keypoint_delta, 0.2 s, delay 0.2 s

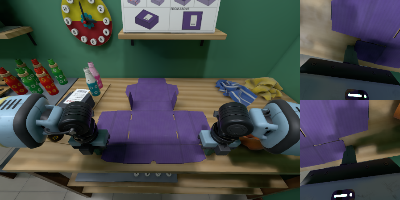R 228 459 193, 0 100 0, 100 0 0, 0. L -200 459 194, -1 100 0, 100 1 1, 0. Base. Head 0 43. Camera 1251, 0 68 73, 100 0 0

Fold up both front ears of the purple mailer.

R491491500495500500504500500 L511492500505500500496500500 B500500500 E499500
